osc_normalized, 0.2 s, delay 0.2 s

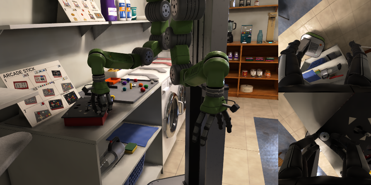R 454 52 72, -1 0 -100, 51 -86 0, 32, tips 18 -24 147, 18 24 146, -18 23 146, -18 -24 147. L 86 440 75, 0 0 -100, 92 39 0, 126, tips 18 74 147, 18 -74 147, -18 -74 147, -18 74 147. Base. Camera 498 1123 477, -20 -93 -29, -97 23 -5

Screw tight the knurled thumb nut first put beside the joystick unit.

[-0.007, 0.003, 0.002, -0.003, 0.003, -0.073, 0.75, 0.000, 0.049, 0.000, 0.000, -0.048, 0.000, 0.000, -0.049, -0.001, 0.000, 0.046, 0.000, 0.000, 0.000, 0.000, 0.000, 0.000, 0.000, -1.00, 0.000, 0.000, 0.000, 0.000, 0.000, 0.000, 0.000, 0.000, 0.000, 0.000, 0.000, 0.000, 0.000, 0.000, 0.000]
